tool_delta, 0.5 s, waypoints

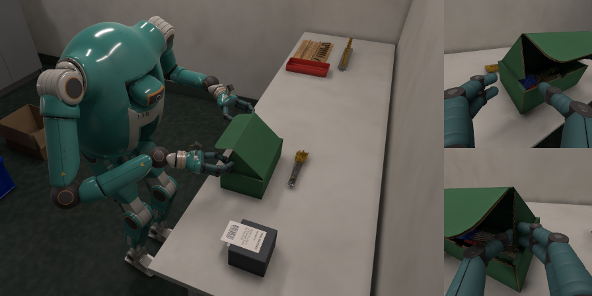R 19 776 866, 98 18 5, 5 4 -100, 0, tips 0 -10 145, 12 7 146, -12 6 146. L 86 774 1136, 58 24 -78, -80 0 -60, 62, tips 0 40 145, 12 -39 146, -12 -38 147. Base. Camera 894, 0 63 78, 100 0 0

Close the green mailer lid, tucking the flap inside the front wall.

R499500500500500500500t500512494i500492497m500490496 L559438541458467533503t500501500i500498500m500498500 B500500500
